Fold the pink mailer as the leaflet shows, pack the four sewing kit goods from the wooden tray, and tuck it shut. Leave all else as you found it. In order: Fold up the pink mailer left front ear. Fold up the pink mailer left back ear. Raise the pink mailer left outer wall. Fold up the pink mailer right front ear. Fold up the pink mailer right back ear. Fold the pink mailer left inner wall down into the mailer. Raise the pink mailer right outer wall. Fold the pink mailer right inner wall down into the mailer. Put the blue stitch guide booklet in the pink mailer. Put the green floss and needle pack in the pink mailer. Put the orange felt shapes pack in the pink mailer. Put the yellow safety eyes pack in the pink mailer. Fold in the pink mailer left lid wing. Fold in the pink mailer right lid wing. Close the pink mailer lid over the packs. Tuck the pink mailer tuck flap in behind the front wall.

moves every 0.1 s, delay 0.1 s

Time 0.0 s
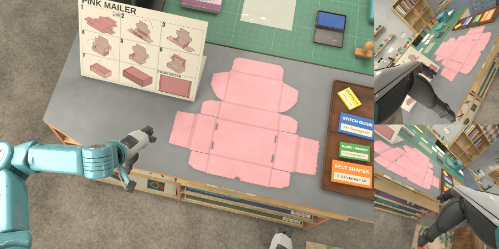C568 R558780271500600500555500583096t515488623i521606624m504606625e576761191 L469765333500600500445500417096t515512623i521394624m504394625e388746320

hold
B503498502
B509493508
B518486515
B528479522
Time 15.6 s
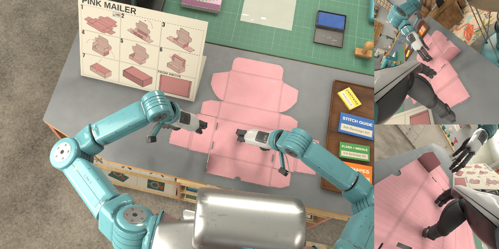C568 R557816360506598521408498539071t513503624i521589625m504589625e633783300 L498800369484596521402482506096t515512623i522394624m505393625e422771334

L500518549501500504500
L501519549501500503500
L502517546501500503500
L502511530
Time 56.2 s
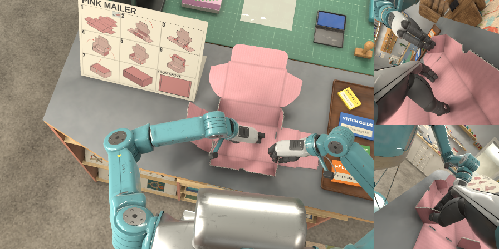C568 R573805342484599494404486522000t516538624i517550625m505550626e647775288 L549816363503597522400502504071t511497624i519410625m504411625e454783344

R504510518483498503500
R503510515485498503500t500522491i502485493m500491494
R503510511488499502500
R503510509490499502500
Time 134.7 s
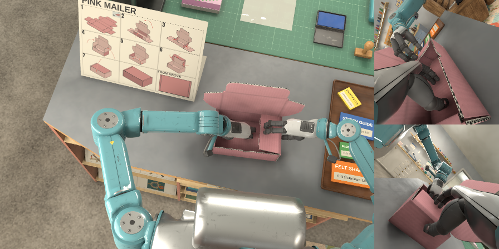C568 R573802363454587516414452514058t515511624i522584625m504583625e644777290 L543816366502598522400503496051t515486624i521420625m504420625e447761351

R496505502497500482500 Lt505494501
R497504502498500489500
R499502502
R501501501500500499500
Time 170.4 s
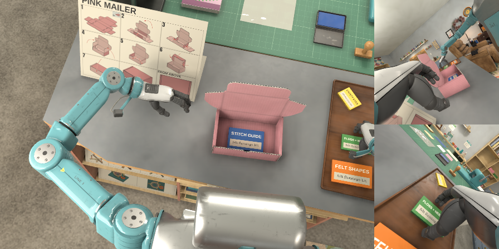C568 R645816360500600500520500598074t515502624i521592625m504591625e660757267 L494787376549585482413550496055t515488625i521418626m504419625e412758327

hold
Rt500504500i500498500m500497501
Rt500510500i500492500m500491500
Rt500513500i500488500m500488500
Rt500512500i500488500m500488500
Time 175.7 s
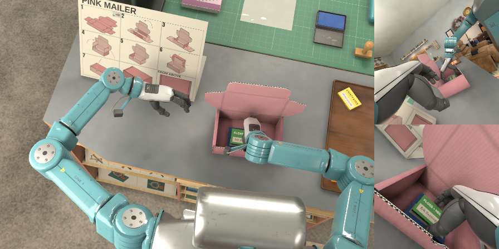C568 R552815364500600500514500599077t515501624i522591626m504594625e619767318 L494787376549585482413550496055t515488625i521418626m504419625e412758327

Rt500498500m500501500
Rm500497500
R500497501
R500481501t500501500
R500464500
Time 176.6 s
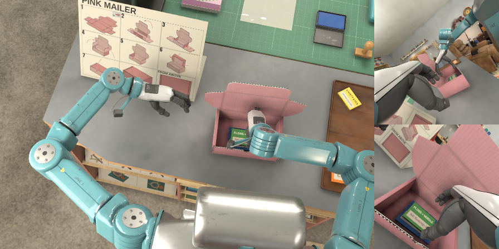C568 R553798364500600500514500599080t515499624i522594625m504594625e620759319 L494787376550585481413550496055t515488625i521418626m504419625e412758327

R552498492
R553501492500501500500e543497466
R553502492500501500500
R554502492
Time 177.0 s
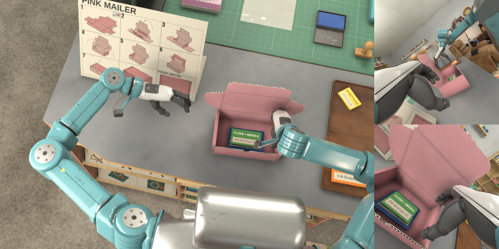C568 R576795360500600500515500599080t515499624i522594625m504594625e641757304 L494787376550585482413550496055t515488625i521418626m504419625e412758327

R554502492499501500500
R553502491
R551503486500502500500
R549504481e524493450
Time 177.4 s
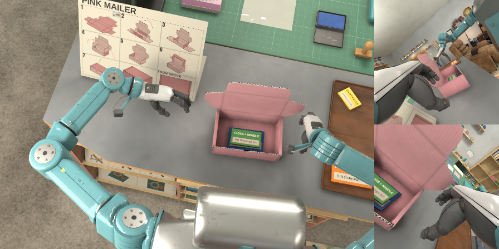C568 R596795357500600500516500599080t515499624i522594625m504594625e651756290 L494787376550585482413550496055t515488625i521418626m504419625e412758327

R547505476e520490448
R546507473e516489446
R545508471500501500500
R544507471500502500500
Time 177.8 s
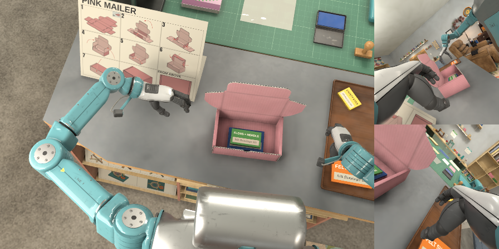C568 R616798348500600500517500598080t515499624i522594625m504594625e660753268 L494787376550585482413550496055t515488625i521418626m504419625e412758327

R544506471
R541506472
R527504482
hold
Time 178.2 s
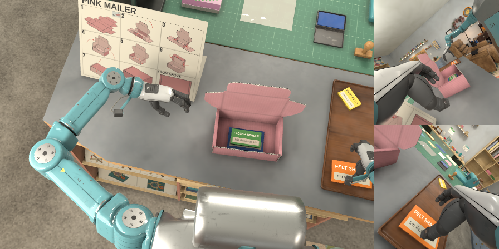C568 R634800336500600500519500598080t515499624i522594625m504594625e662748246 L494787376550585482413550496055t515488625i521418626m504419625e412758327

R501501500499501500500
hold
hold
R501511501t500496500i500504500m500504500
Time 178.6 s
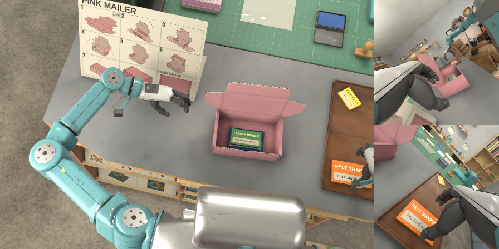C568 R636801334500600500520500598080t515499624i522594625m504594625e662747243 L494787376550585481413550496055t515488625i521418626m504419625e412758327

R501523502
R500528501500499500500m500504500
R500526501
R500523500t500499500
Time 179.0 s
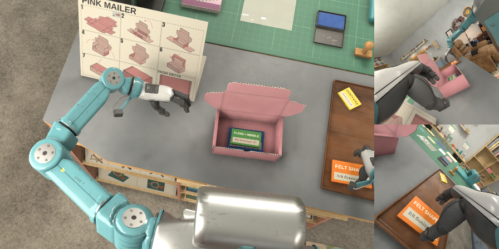C568 R637808335500600500519500598088t515495624i522598625m504598625e662748244 L494787376549585482413550496055t515488625i521418626m504419625e412758327

R500519501
R500512500
hold
hold
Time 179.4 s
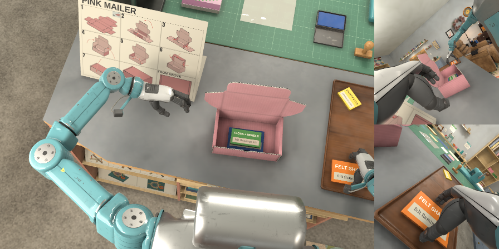C568 R637816335500600500519500598089t515494624i522599625m504599625e662750246 L494787376549585482413550496055t515488625i521418626m504419625e412758327

hold
Rt500503500i500497500m500496500
Rt500509500i500492500m500491500
Rt500512500i500488500m500487500
Rt500509500i500494500m500492501
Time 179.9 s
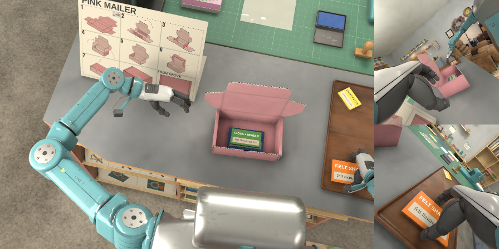C568 R637816335500600500519500598079t515500624i522593625m504595625e662750246 L494787376550585482413550496055t515488625i521418626m504419625e412758327

Rt500504500m500498500
Rt500508501i499496501m500499501
Rt500513500i499492500m500497500
hold
Rt501513500i500490500m500495500
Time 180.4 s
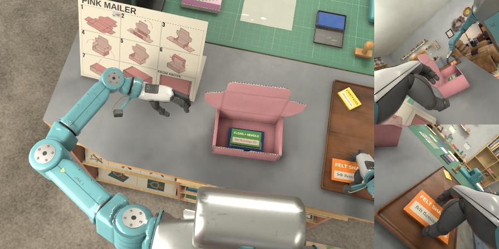C568 R637816335500600500519500598070t515505625i521590626m504591625e662750246 L494787376550585482413550496055t515488625i521418626m504419625e412758327

Rt501513500i500490500m500494500
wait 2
R498479501
R494458503
R480458512
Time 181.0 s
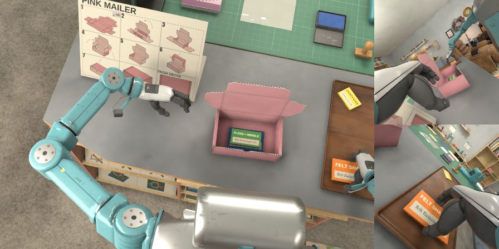C568 R636813335500600500519500598070t515505625i521589625m504590625e662749246 L494787376549585481413550496055t515488625i521418626m504419625e412758327

R465473522
R455484529500499500500e499511551
R453488530e494509557
R453489529500499499500
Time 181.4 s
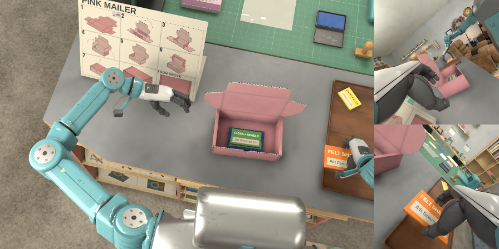C568 R624800343500600500519500598070t515505625i521589625m504590625e662751258 L494787376549585482413550496055t515488625i521418626m504419625e412758327

R452491528
R449493525500499500500
R447495520500498500500
R446496514
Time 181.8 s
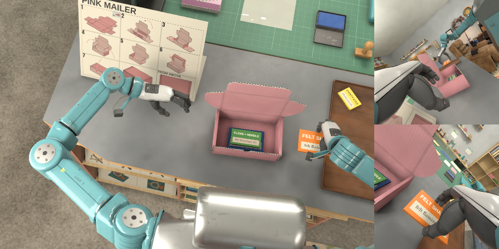C568 R604796354500600500518500598070t515505625i521589625m504590625e655755283 L494787376549585482413550496055t515488625i521418626m504419625e412758327

R445497510501499500500e469502546
R444498509e465500544
R444499509500499500500e461501542
R444499508e457502539
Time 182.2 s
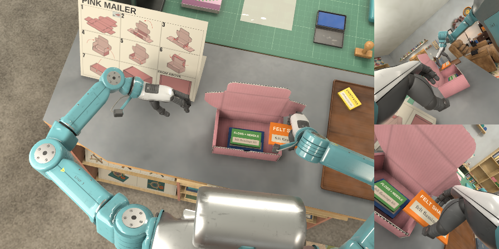C568 R580795359500600500516500599070t515505625i521589625m504590625e642757303 L494787376549585482413550496055t515488625i521418626m504419625e412758327

R445501508500499500500e456502534
R451509508e459505526
R460521507501499500500
R477535504
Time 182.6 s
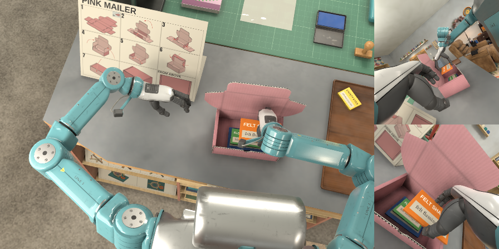C568 R556797363501600500515500599070t515505625i521589625m504590625e620759319 L494787376549585482413550496055t515488625i521418626m504419625e412758327

R492542502500499501500
R500534501
R501520500
hold
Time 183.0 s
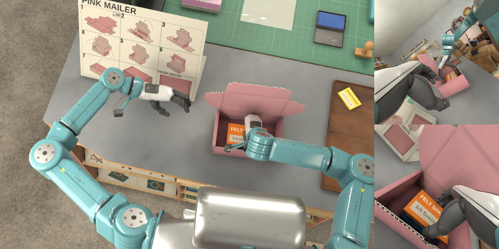C568 R552811364500600499514500599070t515505625i521589625m504590625e619766318 L494787376549585481413550496055t515488625i521418626m504419625e412758327

R500502500
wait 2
Rt500507500i500495500m500498500
Rt499500500i500500501m500499500
Rt500499500i500501500m500501500
Rt500499500i500502500m500502500
Rt500498500i500502499m500503500
Rt500498500i500503500m500503500
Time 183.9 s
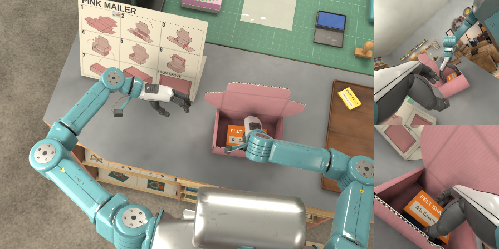C568 R552813364500600500514500599074t515503624i521591625m504591625e619767318 L494787376549585482413550496055t515488625i521418626m504419625e412758327

Rt500497500
Ri500502500
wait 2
R500490500
R500473500m500501500e500483505
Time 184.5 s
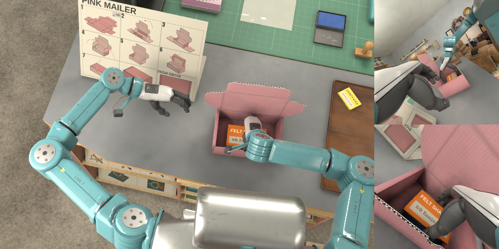C568 R552812364500600500514500599080t515499624i521594625m504594625e619767318 L494787376549585482413550496055t515488625i521418626m504419625e412758327

R503461499500501500500e502476506
R509457497500503500500
R522467495500506500500
R538483493500509500500
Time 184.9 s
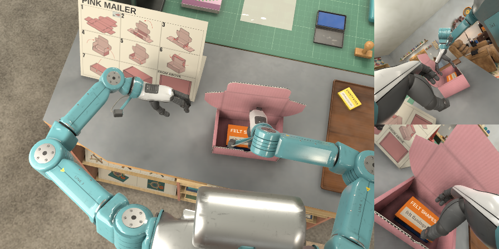C568 R556796363500600500518500598080t515499624i521594625m504594625e622758319 L494787376550585482413550496055t515488625i521418626m504419625e412758327

R548496492499511500500
R552501492499513500500e533498477
R552502492500513499500e532497475
R552502492500513499500e531498472
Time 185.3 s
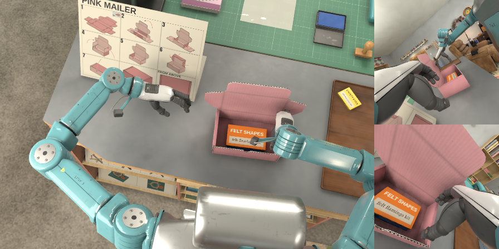C568 R575795360500600500533500594080t515499624i521594625m504594625e633758312 L494787376550585482413550496055t515488625i521418626m504419625e412758327

R552502493500513500500e528499471
R552502496500513500500e526498471
R550502503500513500500
R547502513499514499500
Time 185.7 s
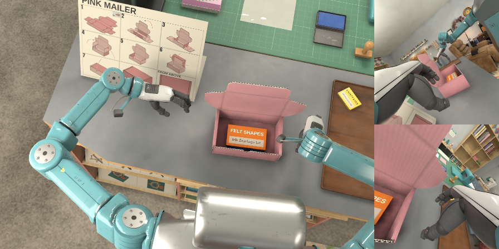C568 R599796358500600500552500585080t515499624i521594625m504594625e647757297 L494787376550585482413550496055t515488625i521418626m504419625e412758327

R543503524499514499500
R539504533500513500500
R536505537501513500500
R535505538501513499500e490498513
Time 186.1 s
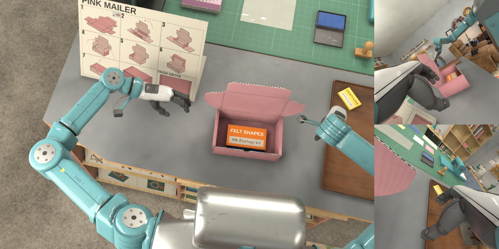C568 R614797369500600499566501575080t515499624i521594625m504594625e648757296 L494787376549585482413550496055t515488625i521418626m504419625e412758327

R535504539500513499500e487497517
R534504539501512499500e484497520
R534505539501512500500
R535504539501513500500
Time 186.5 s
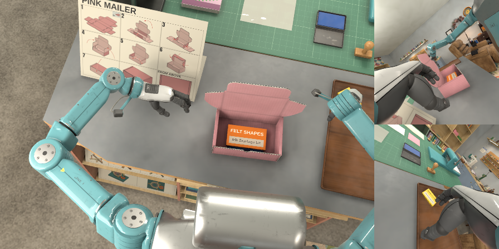C568 R631799387500600499580501560080t515499624i521594625m504594625e641756305 L494787376549585482413550496055t515488625i521418626m504419625e412758327

R533503537501512499500
R528503534501510499500
R525503530501509499500
R516502520501506499500
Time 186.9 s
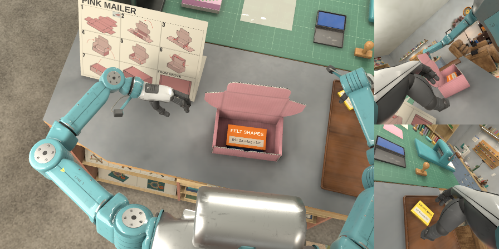C568 R644801401499600499589501546080t515499624i521594625m504594625e627754316 L494787376549585482413550496055t515488625i521418626m504419625e412758327

R506500509
hold
R500500500501500499500
R499500500
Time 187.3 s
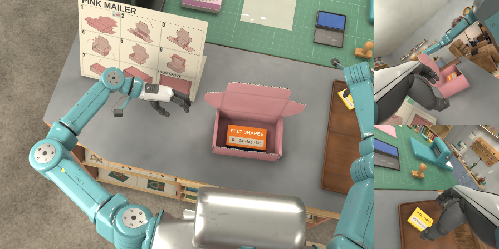C568 R646801403500600500590500544080t515499624i521594625m504594625e624754318 L494787376549585482413550496055t515488625i521418626m504419625e412758327

hold
hold
R500522499t500505500i500495500m500495500
R499541498t500504500i500497500m500499500
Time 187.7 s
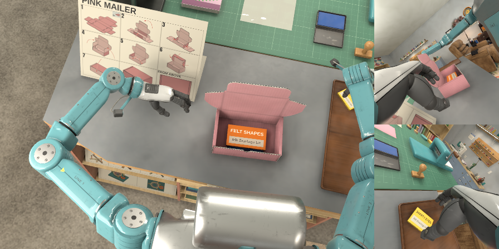C568 R646804403500600500590500544078t515500624i521593625m504594625e624755318 L494787376550585482413550496055t515488625i521418626m504419625e412758327

R499534499t500508501i499494501m500497500
R499513500t500501500i500499500
R499508500t500504500i500496500m500497500
R500513500t500499499i500500499
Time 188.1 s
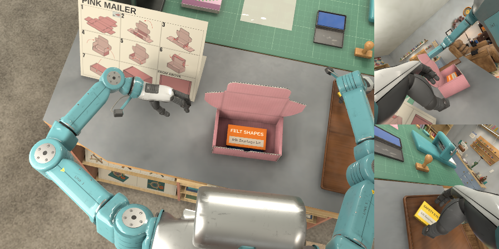C568 R645813402500600500590500544070t515505625i521589626m504591625e623759318 L494787376549585482413550496055t515488625i521418626m504419625e412758327

R500511500t500499500i500501500
hold
hold
hold
hold
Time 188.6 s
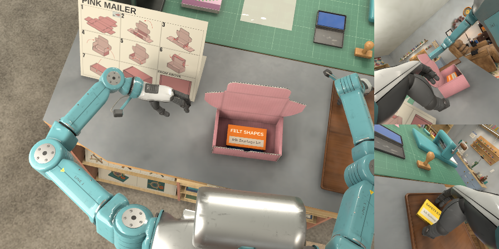C568 R645816402500600500590500544070t515505625i521590625m504590625e622761318 L494787376550585482413550496055t515488625i521418626m504419625e412758327

Rt500504500i500494500m500494500
Rt500510500i500489500m500489500
Rt500511500i500488500m500488500
Rt500511500i500488500m500488500
Rt500510500i500495500m500495500
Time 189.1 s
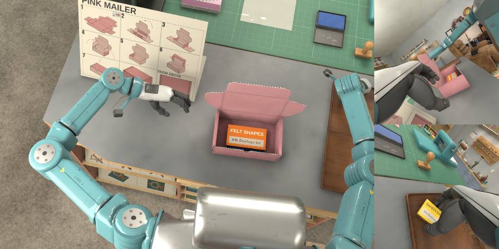C568 R645816402500600500590500544052t515512625i521579625m504579625e622761318 L494787376550585482413550496055t515488625i521418626m504419625e412758327

Rt500509500i500495500m500495500
Rt500502500i500498500m501500500
R501502500t501506499i500495499m500498499
Rt501511498i500492499m500496499
Rt501512498
Rt501514498i500491498m500494499
Rt501514498i499490498
hold
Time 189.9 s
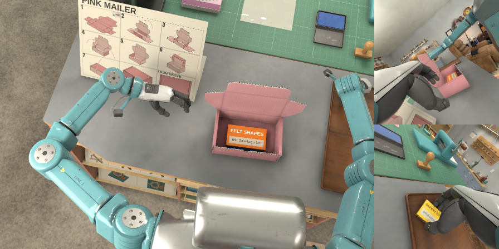C568 R645816402500600500590500544045t515514624i521574625m504574625e623761318 L494787376550585482413550496055t515488625i521418626m504419625e412758327

hold
R499480498
R495461495500498500500e518481493
R486460486500495500500
R477475475499492500500
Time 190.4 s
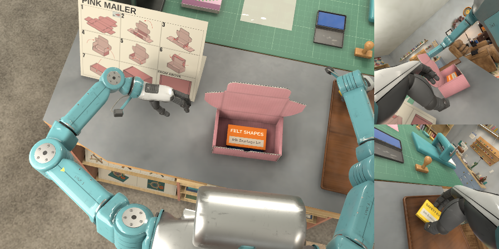C568 R644806401500600501589499546045t515515624i521574625m504574625e629756314 L494787376550585482413550496055t515488625i521418626m504419625e412758327

R470486467499489501500
R466491462500487501500
R463493460500487500500
R463494460499487500500e520499479
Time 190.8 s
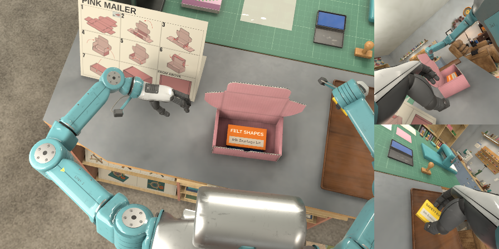C568 R633800389500600501582499558045t515515624i521574625m504574625e639757306 L494787376550585481413550496055t515488625i521418626m504419625e412758327

R463494461498486501500e516497482
R463494460498486501500e513498484
R462493461499487501500e510499487
R461495461499487501500e507499491
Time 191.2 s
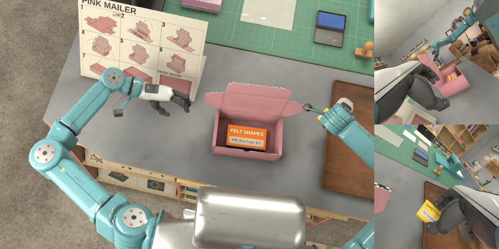C568 R615797370501600501567499574045t515515624i521574625m504574625e648757296 L494787376550585482413550496055t515488625i521418626m504419625e412758327

R458495468499486500500
R453496478499485500500
R448497490499486501500
R446498500499486501500
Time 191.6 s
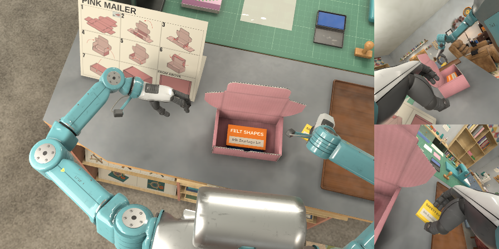C568 R597795359500600500551499586045t515515624i521574625m504574625e645757300 L494787376549585482413550496055t515488625i521418626m504419625e412758327

R446498506499486500500t500514498i500491499
R446498508500487500500e469498530
R446498508500487500500
R447499508500487501500
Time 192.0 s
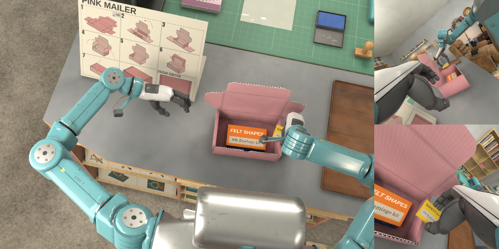C568 R577795360500600500535500594045t515515624i521574625m504574625e635758310 L494787376549585482413550496055t515488625i521418626m504419625e412758327

R449504508500487501500
R452510507500488500500
R466524505500491500500e478510510
R485539502e492518500
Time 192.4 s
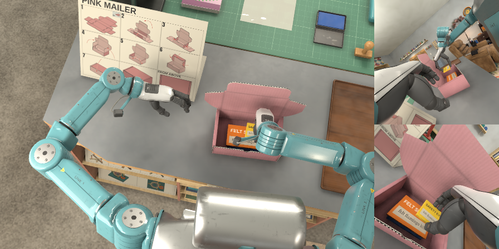C568 R555796364501600499517501598045t515515624i521574626m504574625e621759319 L494787376549585482413550496055t515488625i521418626m504419625e412758327

R498538500e500519495
R501524499e502513496
R500510500
R500504500
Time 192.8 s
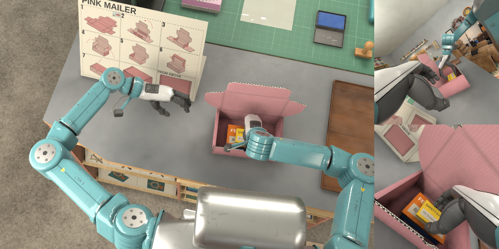C568 R551810364500600499514501599045t515515624i521574626m504574625e619765319 L494787376549585482413550496055t515488625i521418626m504419625e412758327

hold
hold
Rt500513499i500492499
Rt500506500i500496500m500498500
Rt500499500i500501500m500501500
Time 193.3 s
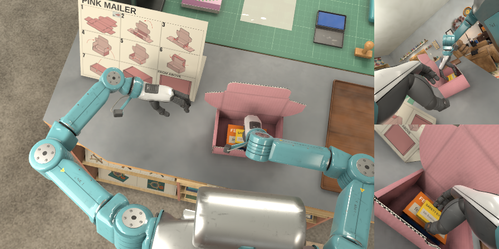C568 R551810364500600500514500599045t515514624i521574626m504574625e619765319 L494787376549585482413550496055t515488625i521418626m504419625e412758327

hold
Rt500499500i500502500m500502500
R500501500500500500500t500499500i500503500m500503500
Rt500497500i500505500m500504500
Rt501496500i500506500m500504500
Rt500497500i500506500
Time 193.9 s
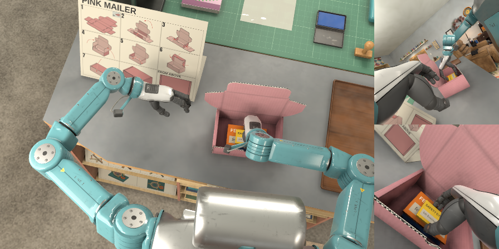C568 R551810364500600500514500599052t514510625i521577625m504578625e619766319 L494787376549585482413550496055t515488625i521418626m504419625e412758327

Rt500499500i500505500
hold
R501494500
R501484500
